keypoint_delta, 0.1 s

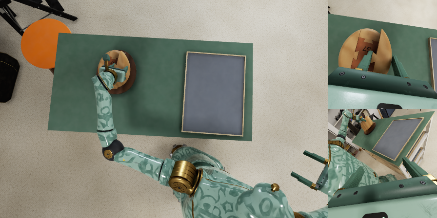R 565 884 -129, -71 52 47, 68 31 67, 110. L -209 1018 318, 17 81 57, 97 -5 -22, 54. Base. Camera 1171, 1 99 11, 100 -1 0

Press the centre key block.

R500500500 L500500500491501501509500497 B500500500
